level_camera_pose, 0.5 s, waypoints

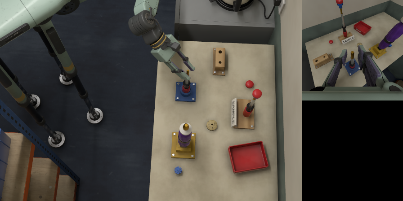R 78 1537 652, 62 64 -44, -58 0 -82, 31. Base. Camera 1753, -3 94 33, 100 3 0
R520884413562564456442500418031 B500500500

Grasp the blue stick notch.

R516876412563565456443500418031
